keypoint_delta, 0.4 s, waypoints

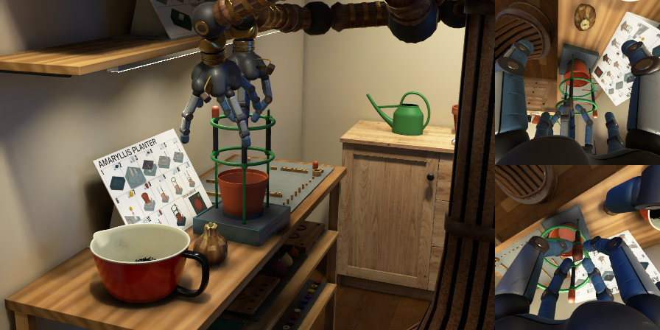R -8 400 1804, 1 100 0, -100 1 9, 35, tips 0 -27 179, 28 0 179, 0 27 179, -27 0 178. L -65 378 1649, 8 92 39, -82 28 -50, 195, tips 0 110 179, 110 0 179, 0 -110 179, -110 0 179. Base. Camera 775, 0 29 96, 100 0 0

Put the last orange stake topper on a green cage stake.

R555421616503500513495500491t500500500i501500500m500500500r499500500 L500500501500500499500499499t500499501i500500500m500500500r500500500 B500500500
